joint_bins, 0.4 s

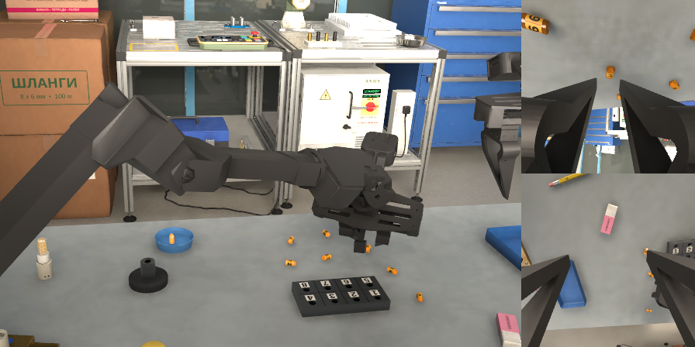R joints 52 4 89 0 89 53, 290 -177 1001, -2 -4 -100, 2 100 -4, 66. L joints 57 51 56 -27 41 44, 480 -59 831, 56 -31 -77, 48 88 -1, 20. Camera -271 219 1260, 91 -13 -39, -12 -99 4

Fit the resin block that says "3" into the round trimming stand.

128 128 128 128 128 128 255 127 132 130 128 120 122 76
